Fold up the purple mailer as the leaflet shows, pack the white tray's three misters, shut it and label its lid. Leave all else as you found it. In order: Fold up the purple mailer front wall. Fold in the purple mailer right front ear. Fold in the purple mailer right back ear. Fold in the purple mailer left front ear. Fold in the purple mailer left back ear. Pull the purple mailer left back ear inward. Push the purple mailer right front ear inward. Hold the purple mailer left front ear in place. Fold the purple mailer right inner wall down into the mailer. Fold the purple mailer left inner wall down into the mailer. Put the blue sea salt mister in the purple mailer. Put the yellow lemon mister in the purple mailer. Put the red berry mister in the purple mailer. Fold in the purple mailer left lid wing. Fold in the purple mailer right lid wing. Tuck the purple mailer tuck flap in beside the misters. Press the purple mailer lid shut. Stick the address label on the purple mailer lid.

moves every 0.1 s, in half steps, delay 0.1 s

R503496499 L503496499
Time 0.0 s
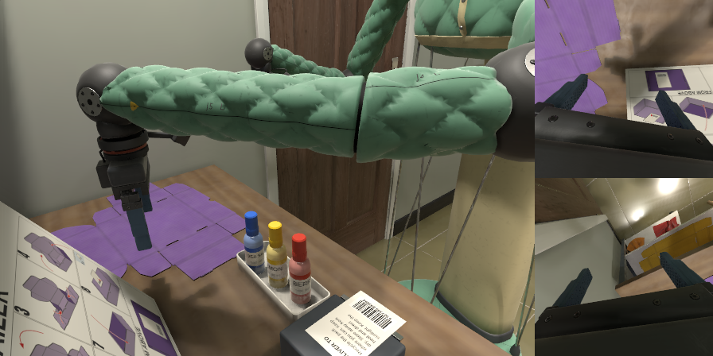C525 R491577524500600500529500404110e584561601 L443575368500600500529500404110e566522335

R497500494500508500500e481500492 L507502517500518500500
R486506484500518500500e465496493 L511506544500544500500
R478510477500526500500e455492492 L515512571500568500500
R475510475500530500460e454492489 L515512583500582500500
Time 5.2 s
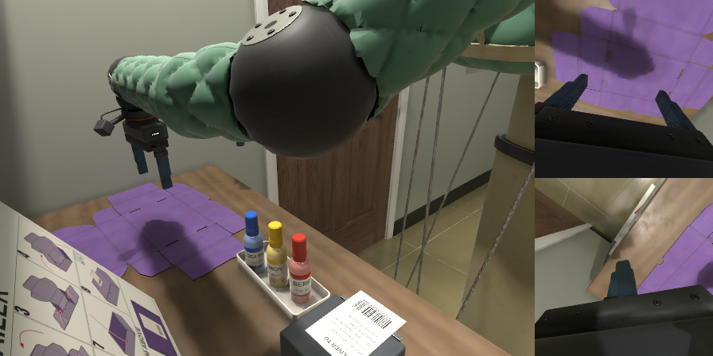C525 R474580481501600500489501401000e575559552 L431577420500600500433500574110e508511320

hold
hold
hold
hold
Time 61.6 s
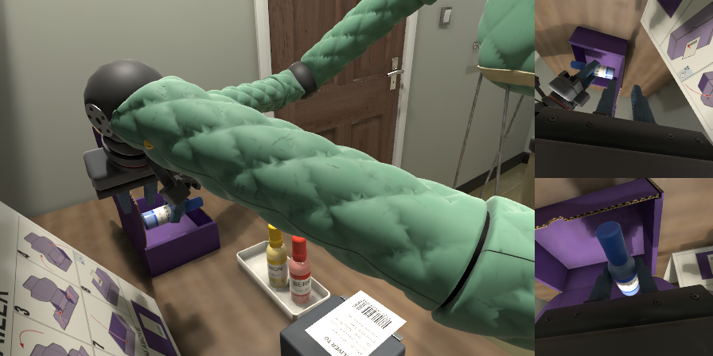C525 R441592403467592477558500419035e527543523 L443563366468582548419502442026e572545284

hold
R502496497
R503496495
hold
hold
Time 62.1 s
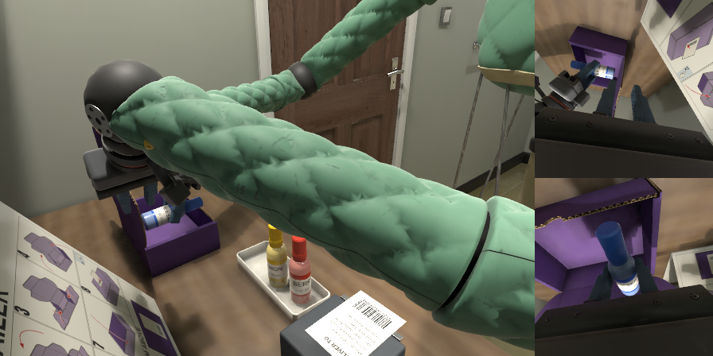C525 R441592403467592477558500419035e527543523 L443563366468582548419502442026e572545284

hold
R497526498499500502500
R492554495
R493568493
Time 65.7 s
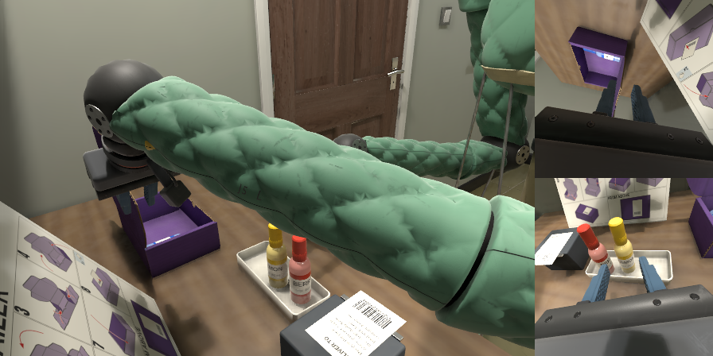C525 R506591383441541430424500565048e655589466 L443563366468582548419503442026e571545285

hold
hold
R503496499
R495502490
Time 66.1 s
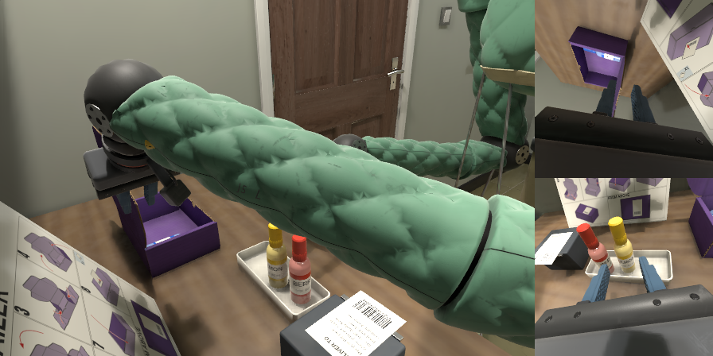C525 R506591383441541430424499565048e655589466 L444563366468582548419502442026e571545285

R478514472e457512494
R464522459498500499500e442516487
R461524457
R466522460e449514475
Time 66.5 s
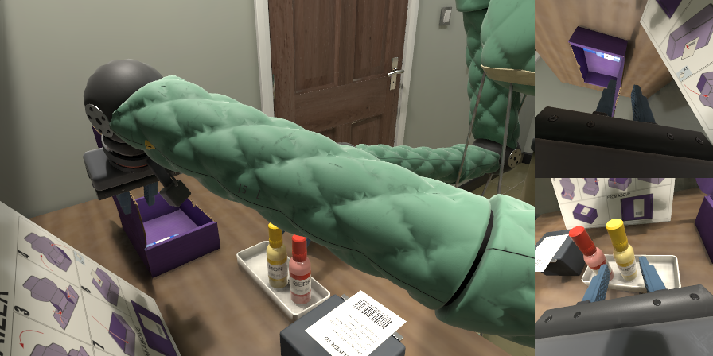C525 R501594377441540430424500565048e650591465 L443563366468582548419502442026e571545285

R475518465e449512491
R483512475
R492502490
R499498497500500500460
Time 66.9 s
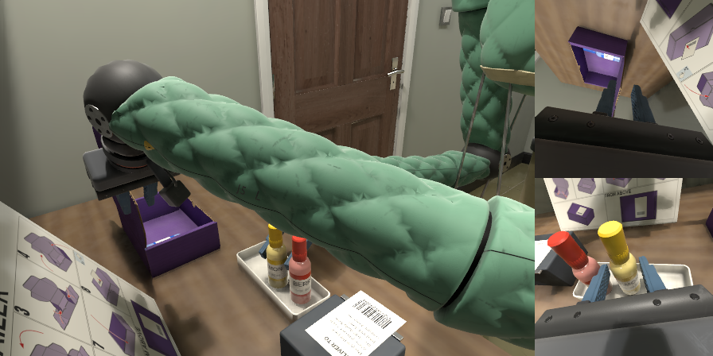C525 R495598370441540430424500565048e642593462 L443563366468582548419502442026e571545285

R502498501500500500460
R502498501500500500460
hold
R501482503
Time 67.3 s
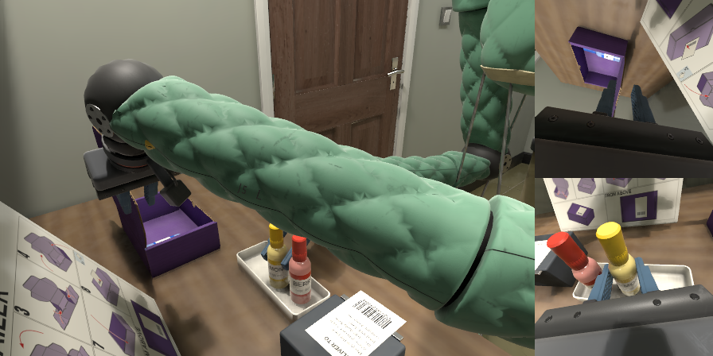C525 R495598370441540430424500565036e642593461 L444563366468582548419502442026e571545285

R497446505
R485422512507494507500
R468428525526486519500e417514535
R452448536546476531500e380514578
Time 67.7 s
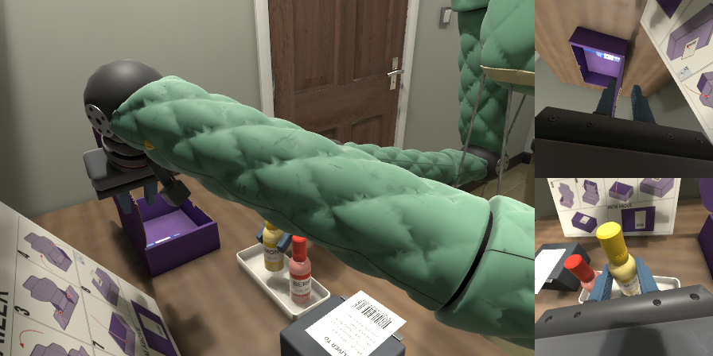C525 R493588372442542430422495562036e639594460 L444563366468582548419502442026e571545285

R443466542562466541500e350504611
R442482544565458543500e350492611
R441490545567454544500
R443494542564454540500e355470600
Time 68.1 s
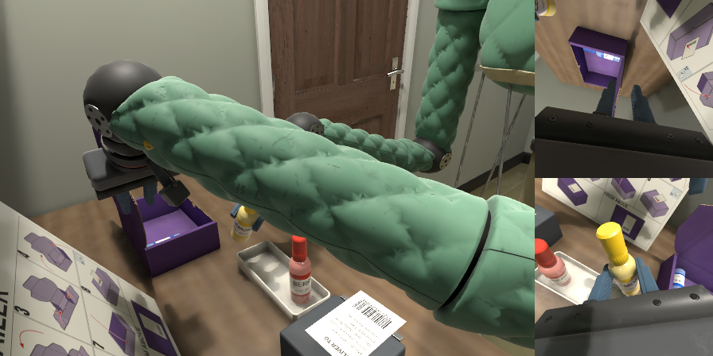C525 R479582381445556438419445522036e606593486 L443563366469582548419502442026e571545285

R446498541565452539500e357456597
R446500541564448538500e352440601
R443500542563442535500
R441502545564438533500
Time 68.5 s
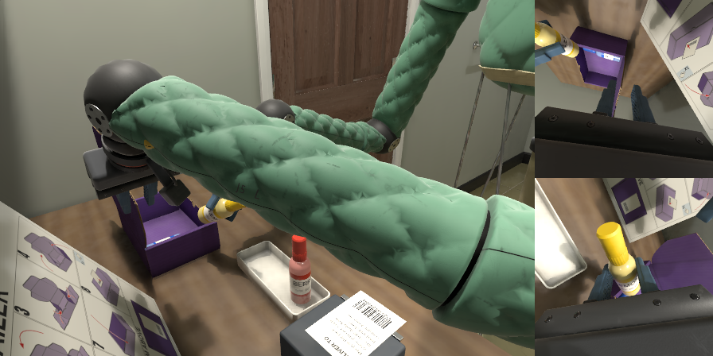C525 R468582389448567446437428471036e585586502 L443563366468582548419502442026e571545285

R442502544562438529500
R441502545562434529500
R444502545560432526500
R444502545557430522500
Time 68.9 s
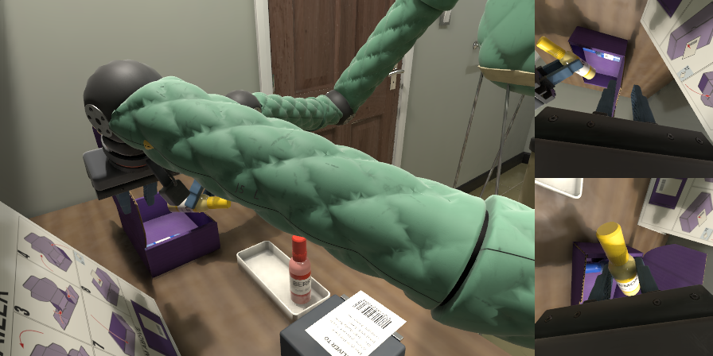C525 R454584400456580459484448416036e550560525 L443563366469582548419502442026e571545284

R442502544557428519500
R442504544555426518500
R445504543551424516500
R447510543545432512500
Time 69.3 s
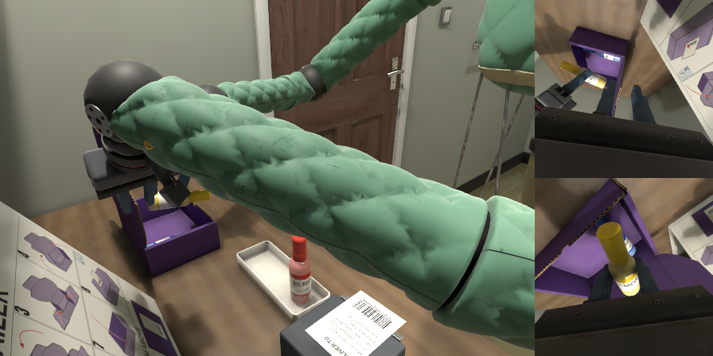C525 R441586409464588471538486409036e532542530 L443563366468582548419502442026e572545284

R453524537529456506500
R462532526515478502500
R482520514506492501500
R495502504
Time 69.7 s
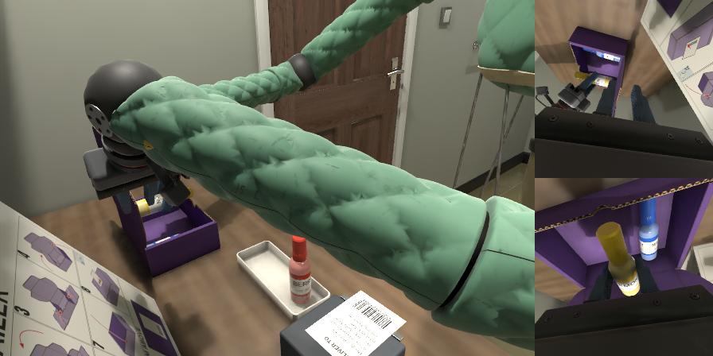C525 R433592415467591476557499418036e527537530 L443563366468582548419502442026e572545284

hold
hold
R497526493
R492554490
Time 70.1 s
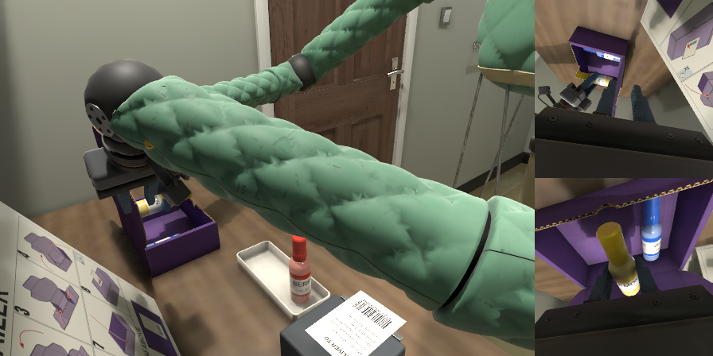C525 R432592416467591476557500418036e527537530 L443563366468582548419502442026e572545284

R493568489
R494562494
R500552496
R503538499
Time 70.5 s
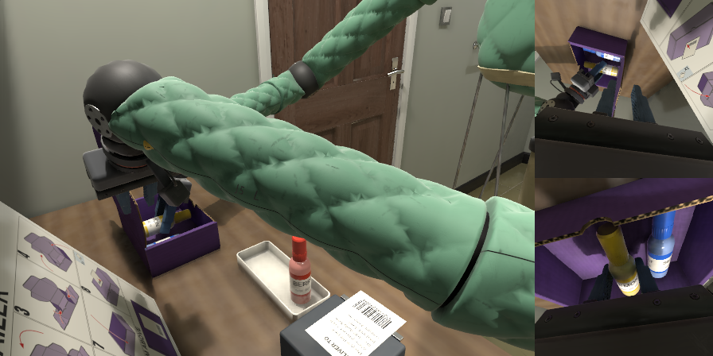C525 R430606414467591476557499418036e528542525 L443563366469582548419502442026e572545284

R503516499
R501502498500498500512
R501496498
hold
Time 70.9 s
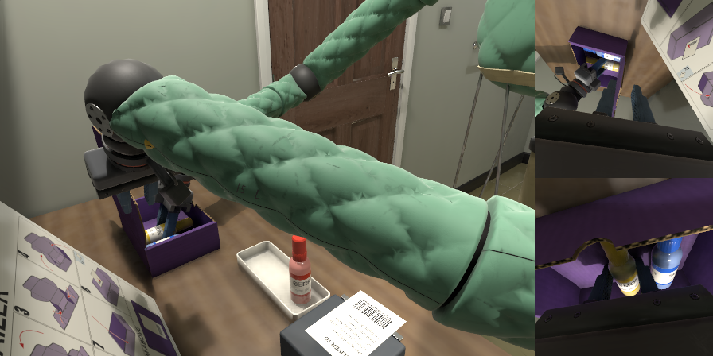C525 R430610414467591476558499419048e529544524 L443563366468582548419502442026e572545284

hold
R503490499
R506460499500502500500e485488498
R509426496497508501500
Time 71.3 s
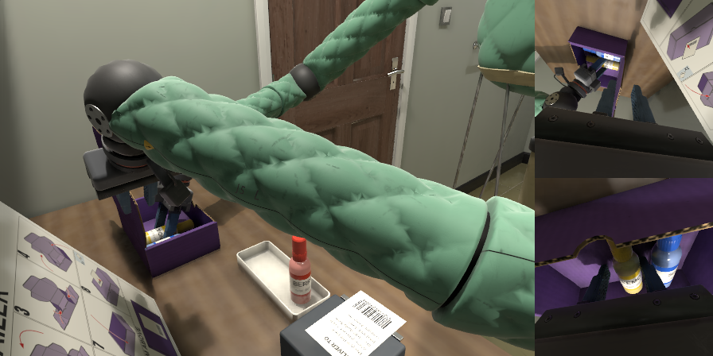C525 R431608414467591476558499418048e528543525 L443563366469582548419502442026e572545284

R525412490481532497500
R549422481463556491500
R574442473452570486500
R587458467449574484500
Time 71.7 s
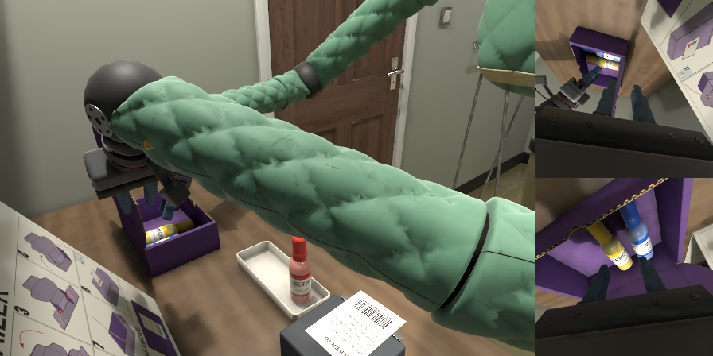C525 R439592410462587468526477406048e536546530 L443563366468582548419502442026e572545284

R594476462445572482500
R597486462443572478500
R599494463442570475500
R599496463440568474500
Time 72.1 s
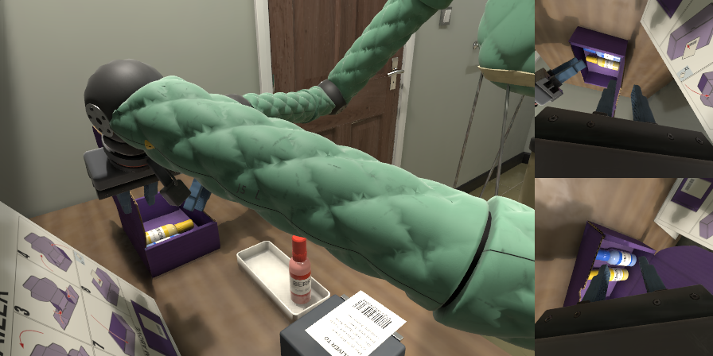C525 R459588403455578456474442423048e558564528 L443563366468582548419502442026e572545284

R599498463438566471500
R599498463438564468500
R599498463438560468500
R598498465439556466500e675570398
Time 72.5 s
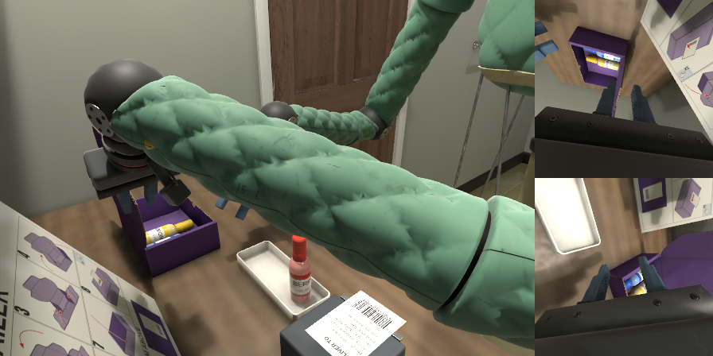C525 R479587395449567446434429475048e592583513 L443563366468582548419502442026e571545284

R595498465437552465500e675552390
R595498465436550462500e670536394
R595498465436546460500e665520396
R594496462432544457500e668504386
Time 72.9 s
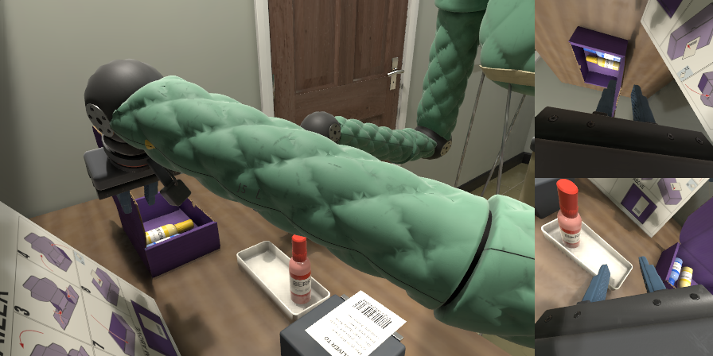C525 R496587389445556438419447525048e621591497 L444563366468582548419502442026e571545285

R594498460432542455500e667490373
R587500455437536458500e645478381
R562512447455524470500e587482418
R528520440480510487500e519496462
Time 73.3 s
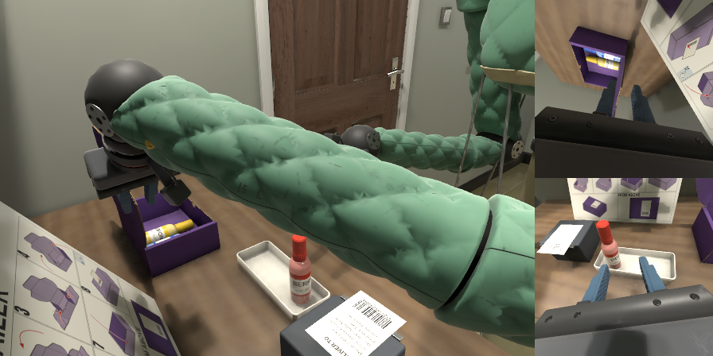C525 R515588381442542431422495562048e656588473 L444563366468582548419502442026e571545285

R505518458e483506489
R501506484e485506498
R502500501500500500500e490504501
R503496502
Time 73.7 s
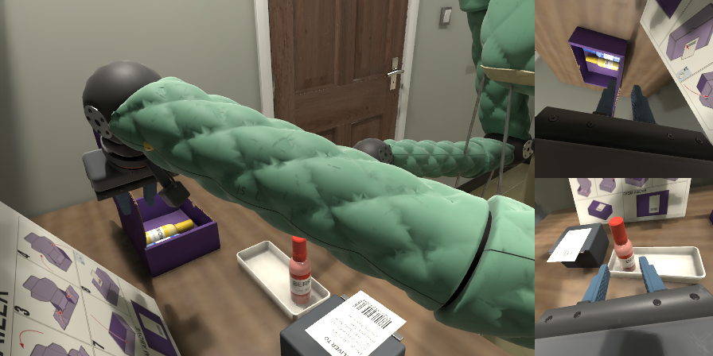C525 R516591373441541430423500564048e659588469 L443563366469582548419503442026e571545285

hold
hold
hold
hold
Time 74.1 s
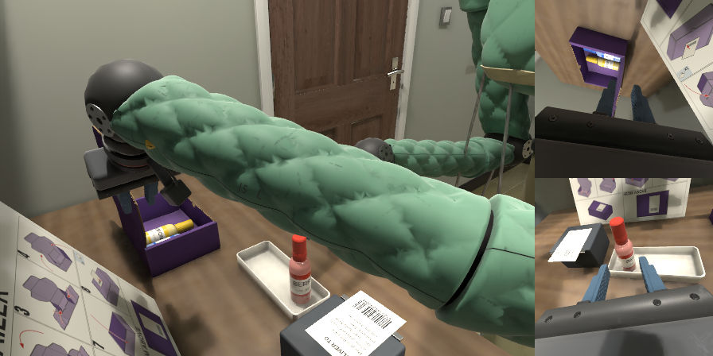C525 R516591373441541430423500564048e659588469 L444563366468582548419502442026e571545285

R500500504
hold
hold
hold
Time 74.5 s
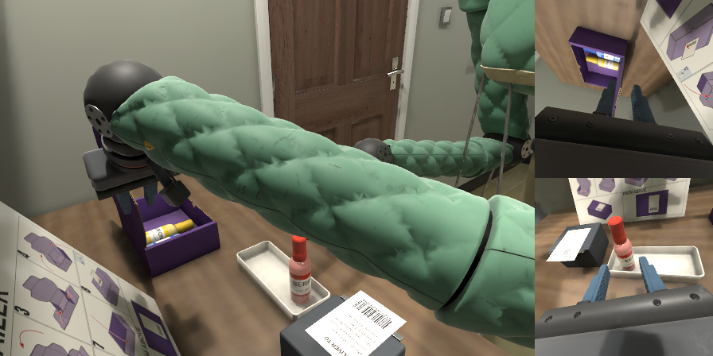C525 R516591374441541430423500564048e659588470 L443563366468582548419502442026e571545285

R484508480
R465520462e446520478
R460524454e438522478
R463524458e447516471
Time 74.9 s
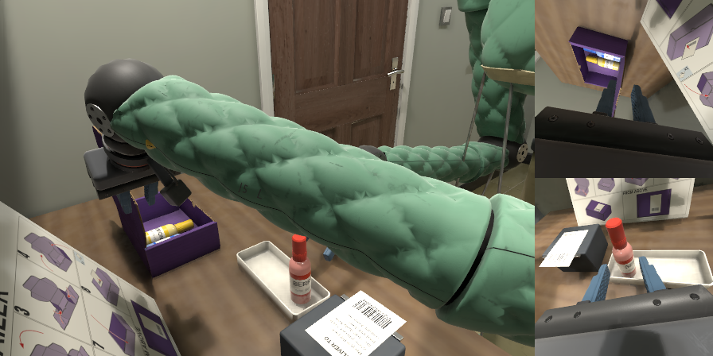C525 R511594368441541430423500564048e655589467 L444563366468582548419502442026e571545285

R471518463e459512467
R478514472e458512488
R488506485499500502500e467510500
R498500496499500502460e481506500
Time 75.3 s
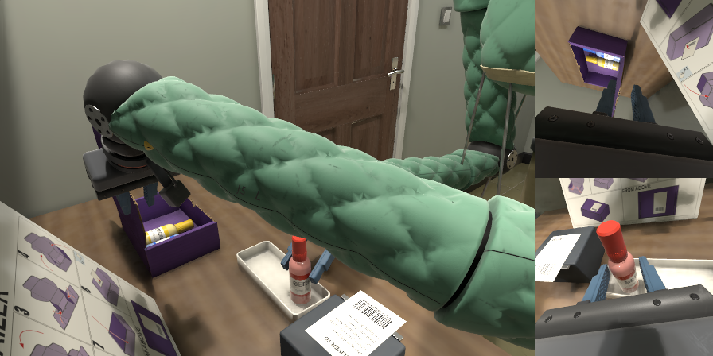C525 R505598361441540430423500564048e645592464 L443563366468582548419502442026e571545285

R502498501500500500460e490502496
R502498501500500500460e490502496
R502498501500500500490e490502496
R502492501500500500490e490504494
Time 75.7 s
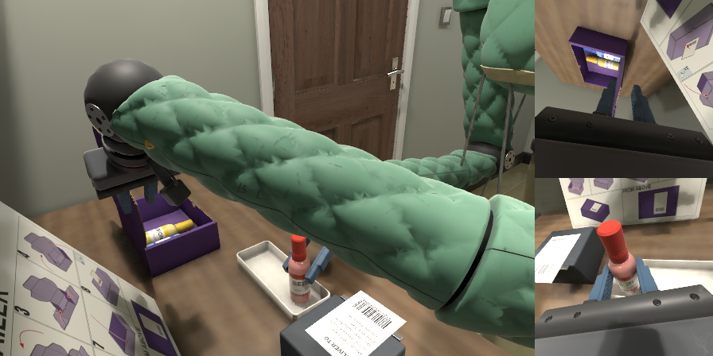C525 R505598361441540430423500564035e645592464 L444563366468582548419502442026e571545285

R498458503500500500490e488504485
R489424510502500501500e480504476
R466416531514494509500e460508470
R443430549526486519500e423516494
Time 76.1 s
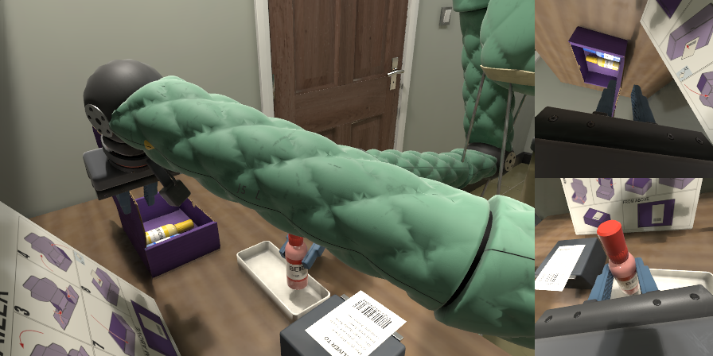C525 R503589362441541430423498564035e644592462 L443563366468582548419502442026e571545285

R429458560545476530500e402518509
R427480560560466540500e383514547
R425490564568458545500e381508546
R422498567570454546500e397504513
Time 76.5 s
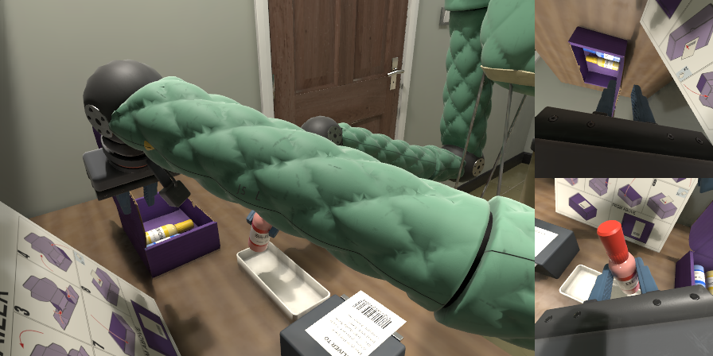C525 R486581376444553436418454534035e621596468 L443563366468582548419502442026e571545285

R422502567569450544500e414502479
R424502565571446542500e415500466
R428502561566446537500e413498476
R432502559561446534500e394490537
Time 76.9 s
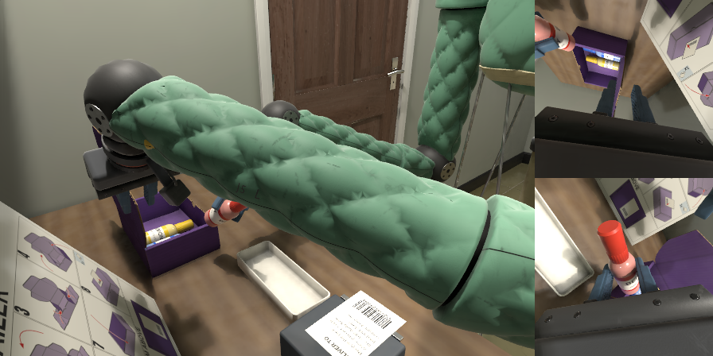C525 R471582388448565444432429481035e609596466 L443563366468582548419502442026e571545285

R432502559561444531500
R432500563559442530500
R432500563557440526500
R430502562556434523500
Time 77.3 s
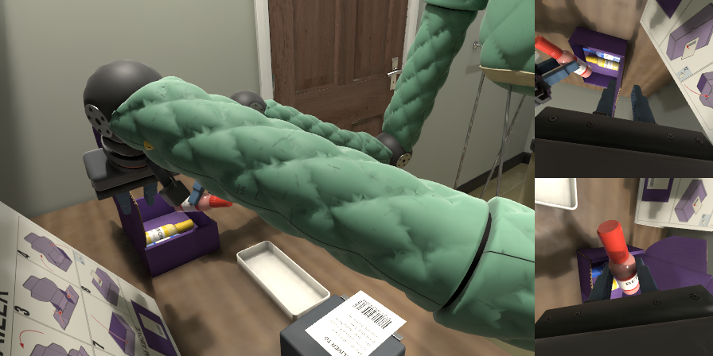C525 R455584402454577456471440425035e579588489 L443563366468582548419502442026e571545285

R427502563559430523500
R426500565557424522500
R427502563555424518500
R426504565553424514500
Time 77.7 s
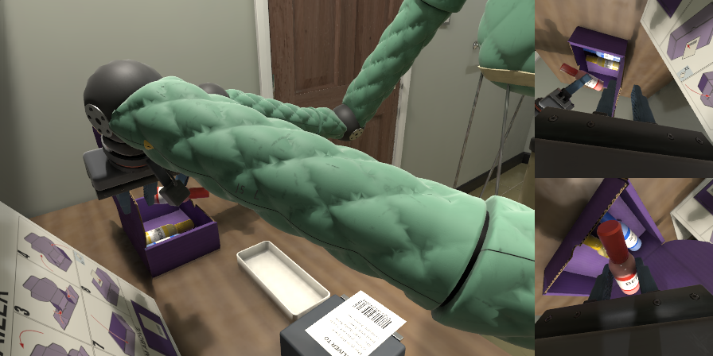C525 R441585414461586467519472406035e559575508 L443563366468582548419502442026e571545284

R430510562546430513500
R437522555529454506500
R453532541512480503500
R477522521
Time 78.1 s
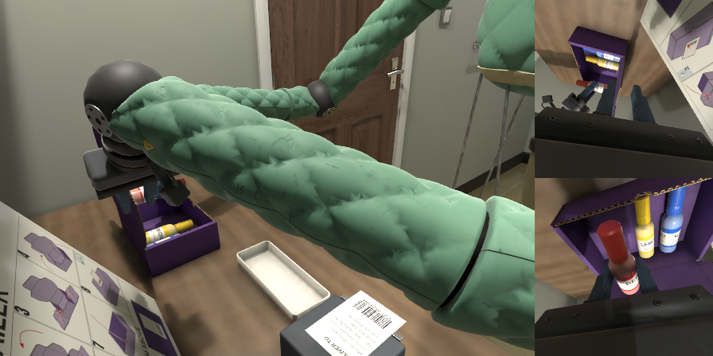C525 R426589426467591476557499418035e541558520 L443563366469582548419502442026e572545284

hold
hold
hold
hold
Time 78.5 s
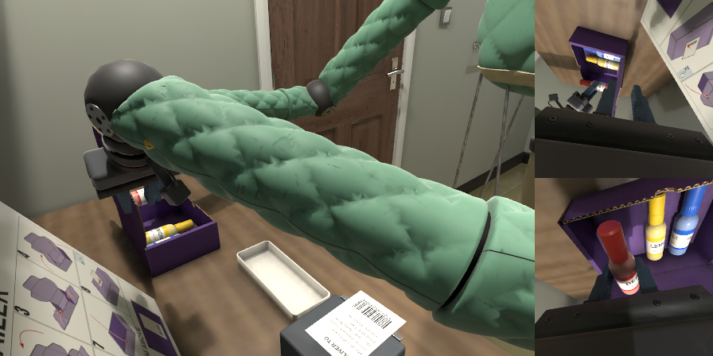C525 R424591428466591476558500418035e541557521 L443563366468582548419502442026e572545284

hold
hold
R502494497
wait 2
R503500499
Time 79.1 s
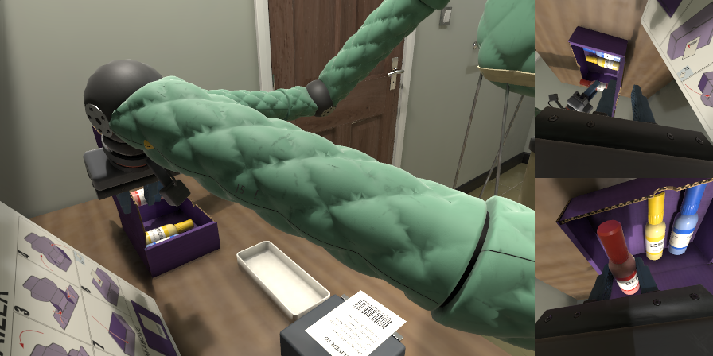C525 R424591428467591476558500418035e540557520 L443563366468582548419502442026e572545284

R498526496
R494554491
R492566490
R494562494
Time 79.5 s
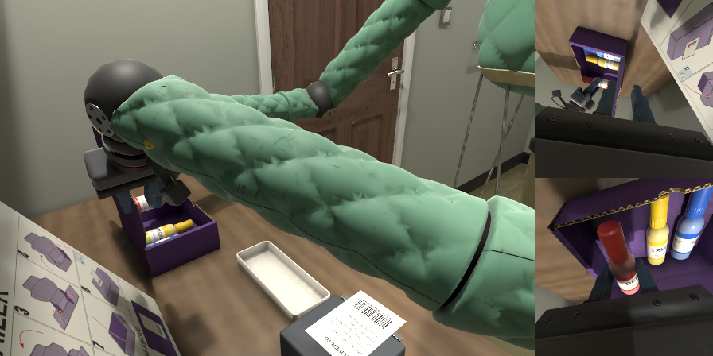C525 R423599427467591476558500418035e541559517 L443563366468582548419502442026e572545284

R498552496
R501536498
R503518502
R504504500502502501513
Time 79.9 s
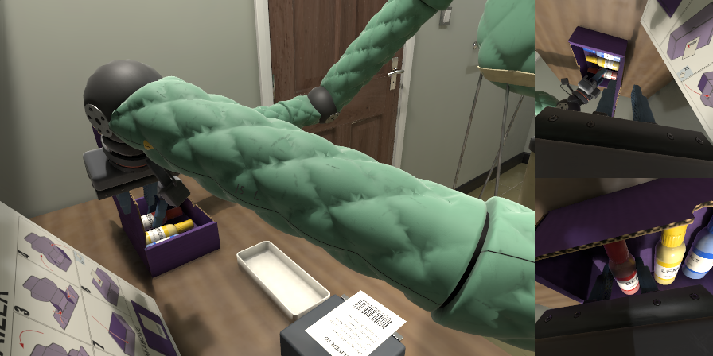C525 R422609426467591476558500418035e542561515 L443563366468582548419502442026e572545284

hold
R503500499500500500500
R501498498
R501490498500498500500
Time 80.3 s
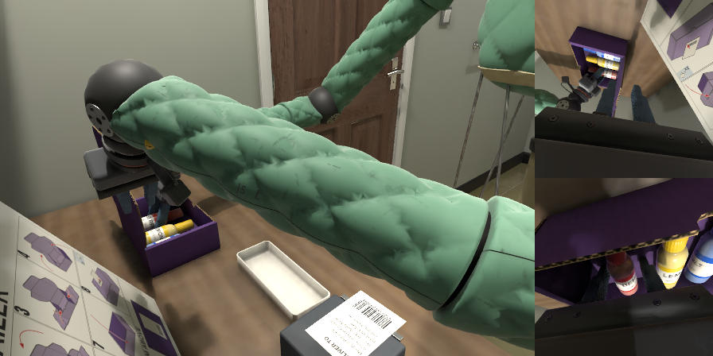C525 R422610426466591477557500418048e543562515 L443563366468582548419502442026e572545284

R503454499504490498500
R505416503505476496478
R502386515509448494500
R499382532511422490500
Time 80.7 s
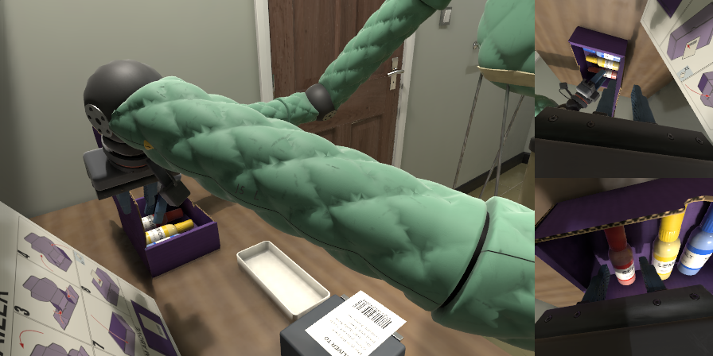C525 R422600427471592475567501426048e537554520 L443563366468582548419502442026e572545284

R483384560509408489500
R471396581505402489500e429412519
R450408580498404492500e426424489
R435414566493406493500
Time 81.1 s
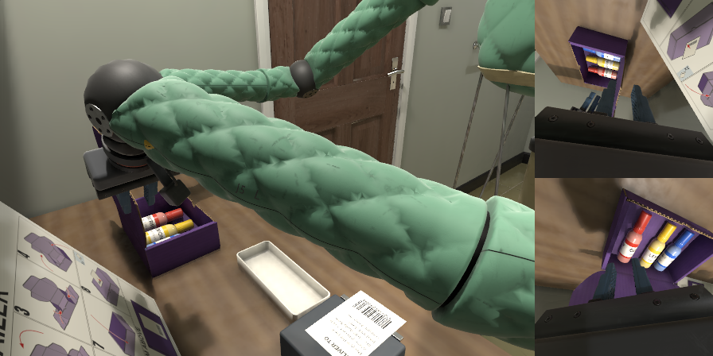C525 R417578440496595470598498482026e523536526 L443563366468582548419502442026e572545284

R424430538488414493500
R415444511484422495500
R418456484485434498500e400450369
R431470459488452500500
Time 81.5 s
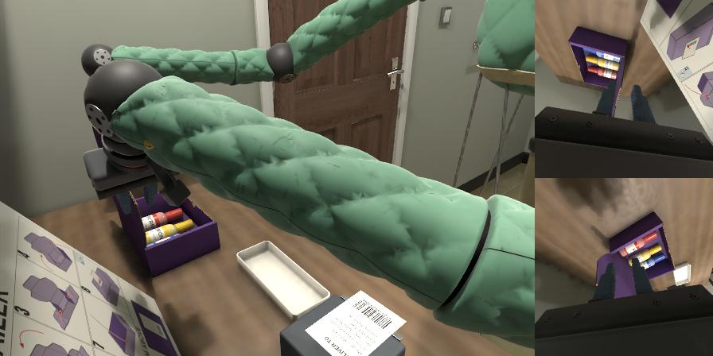C525 R403567447518592466593495535026e510526516 L443563366468582548419502442026e572545284

R459486453493472500500
R482490472
R500494493
hold
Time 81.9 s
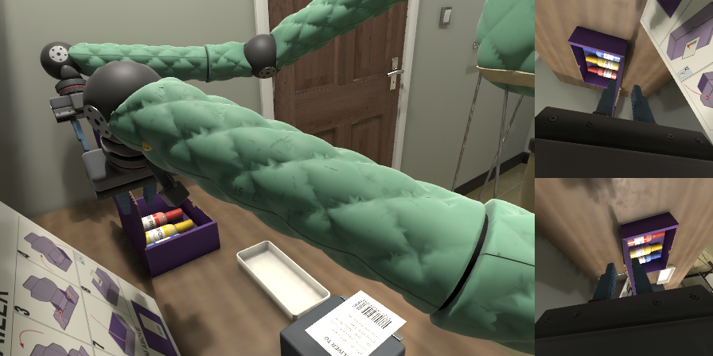C525 R392563440527590465582497557026e499520500 L443563366469582548418503442026e572545284

R504496498502500501500
R506510494 L497510505
R512534484 L488536523
R518552478 L483554539502502501500
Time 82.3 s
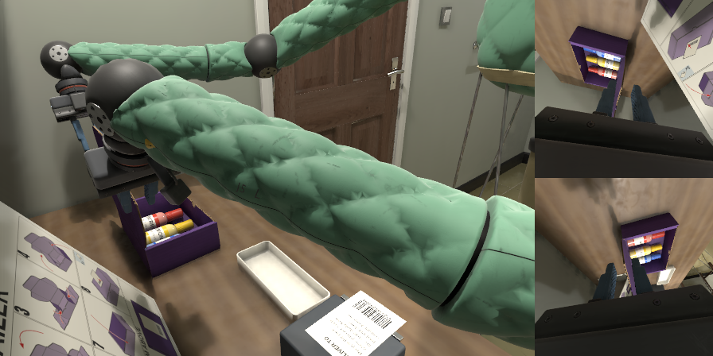C525 R392563440527590466582497557026e499520499 L443563367468582548419502442026e572545284

R521552478 L482552536
R520540484499502502474 L488538526500498500474
R511516493499504502500 L498516511500494500500
R513500501501516503500 L508500505499482502500
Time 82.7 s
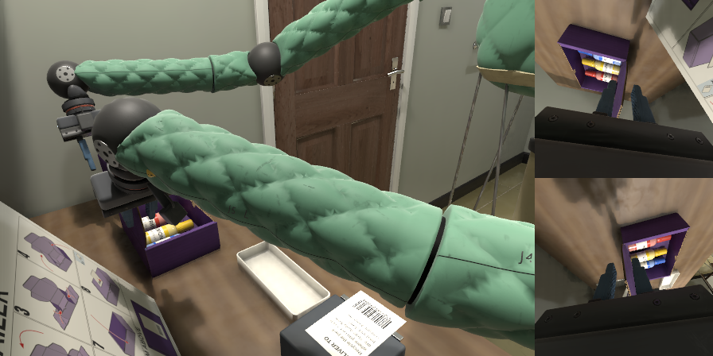C525 R395575435527590465582498557026e502527498 L439575374469582548419503442026e570549292

R519492507500536504500 L516494508498464503500
R529496511498558503500 L523496519498442503500
R533496511498574503500 L524496527499426502500
R536496506499584502500 L519496533500416500500
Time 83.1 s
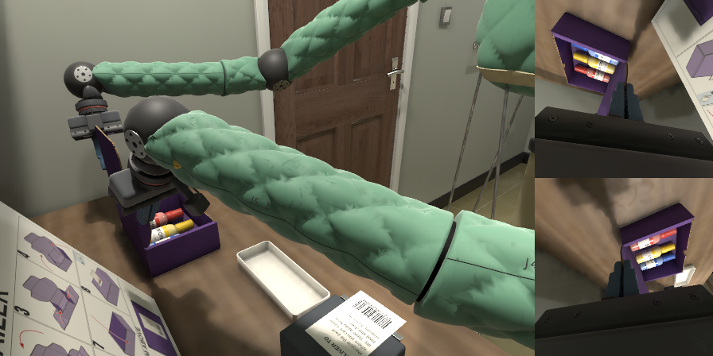C525 R399575437513590459596500529002e513535511 L442575377454582534441501420002e575556296

R538498500500588500500 L514496535500412500500
R536500492500590500500 L507498535500412500500
R536500485500590500500 L499498535500410500500
R533498481500588500500 L495498535500410500500
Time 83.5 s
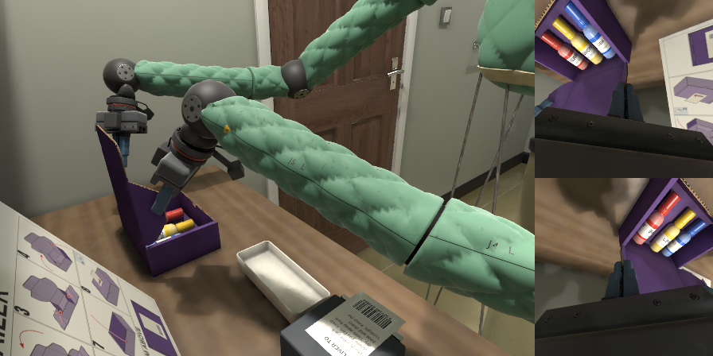C525 R406575437485590460594500465002e526544521 L444575383443582500500500400002e575564317

R531498477499584502500 L493496533500414500500e459494633
R527498477496576502500 L492498531500422504500e457482617
R524500480494562506500 L496500526497436508500
R525506487486544515500 L504504524491456518500
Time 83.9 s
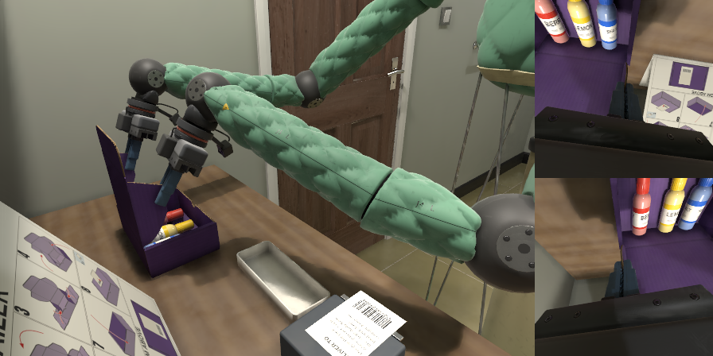C525 R411575434465590472563501423002e532550520 L443575389450582470551500414002e570564335

R529516502477522528500 L517514522481478530500
R532524513470506540500 L528522523473492542500
R533532518468498548500 L532530520468500548500e525520483
R531538519468496551500 L530536516465504549500e519514477
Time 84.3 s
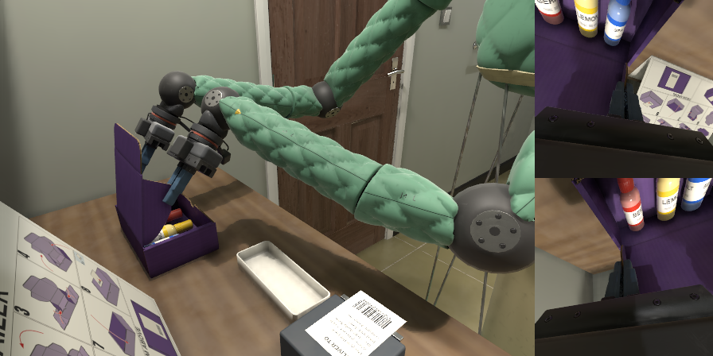C525 R417579435441573466547496412002e555563526 L446579395441562449568504427002e574567341

R524542515469496549500 L525540513463506548500e513510482
R519542512471494546500 L520538510465506541500e508506491
R512536510478494538500 L516532505469506535500e500500496
R509524508487494528500 L510520504479506522500
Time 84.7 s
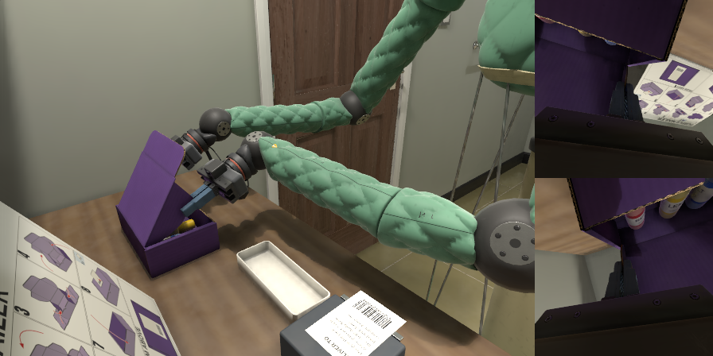C525 R421586438424543452551494414002e572569529 L450586397426530440564506423002e577569337

L506510502488504511500
R504504500 L504500500
hold
hold
